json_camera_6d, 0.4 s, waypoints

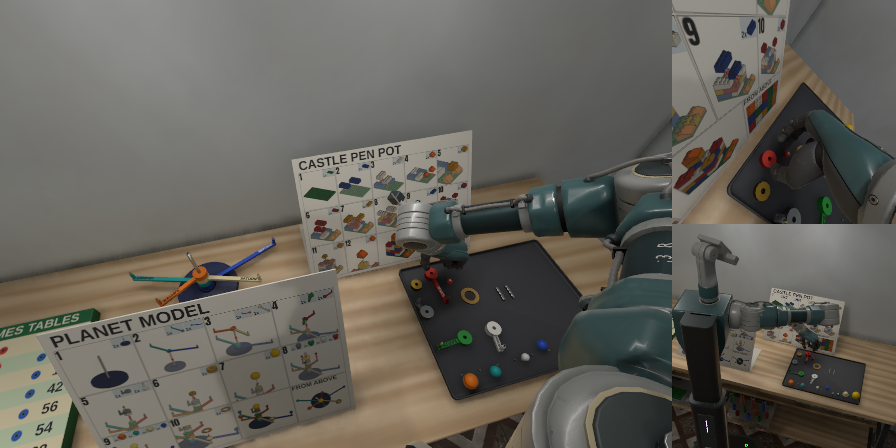R 235 91 758, 1 65 76, 93 -29 24, 35, tips 14 22 124, 24 72 125, 7 72 126, -10 40 66, -22 39 59. Base. Head -24 50. Camera 702, 0 -64 -77
{"arm": {"position": [0.235, 0.091, 0.758], "rotation": [-0.376, -0.701, 0.606, 0.927, -0.289, 0.240], "gripper": 0.035, "thumb": [0.014, 0.022, 0.124], "index": [0.024, 0.072, 0.125], "middle": [0.007, 0.072, 0.126], "ring": [-0.010, 0.040, 0.066], "little": [-0.022, 0.039, 0.059]}, "base": [0.000, 0.000, 0.000], "head": [-0.419, 0.872]}

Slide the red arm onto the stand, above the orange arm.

{"arm": {"position": [0.231, 0.118, 0.788], "rotation": [-0.378, -0.701, 0.605, 0.926, -0.291, 0.242], "gripper": 0.034, "thumb": [0.015, 0.022, 0.124], "index": [0.024, 0.072, 0.125], "middle": [0.007, 0.072, 0.126], "ring": [-0.010, 0.040, 0.066], "little": [-0.022, 0.039, 0.059]}, "base": [0.000, 0.000, 0.000], "head": [-0.419, 0.872]}
